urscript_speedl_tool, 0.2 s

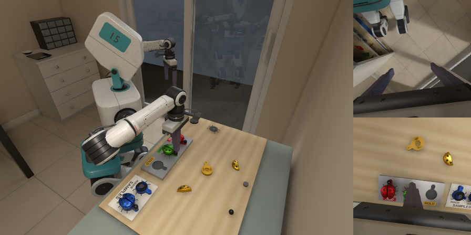R -4 599 610, 0 100 0, -52 0 -85, 0. L -47 583 1255, 0 100 0, -42 0 91, 128. Base. Camera 672, 0 58 81, 100 1 0

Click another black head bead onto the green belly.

speedl(in_tool([0.000, -0.001, 0.011, 0.00, 0.00, 0.00]), a=5) # right
rq_move(201) # right
speedl(in_tool([0.000, 0.000, 0.000, 0.00, 0.00, 0.00]), a=5) # left
rq_move(0) # left
set_base([0.000, 0.000, 0.00])
